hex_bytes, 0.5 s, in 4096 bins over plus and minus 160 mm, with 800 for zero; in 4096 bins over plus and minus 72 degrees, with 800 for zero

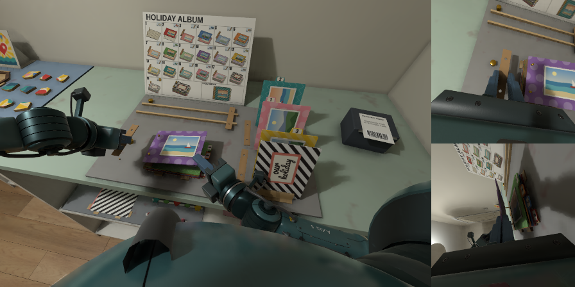R -44 396 291, -63 12 77, 15 99 -3, 1. L -257 383 354, 12 77 62, 98 0 -19, 20. Base. Head -14 49. Camera 470, 0 75 66, 100 0 0

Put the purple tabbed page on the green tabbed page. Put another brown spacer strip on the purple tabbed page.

7FA82B8037EC8017EAFF681292782E800800800FFF800800800800800
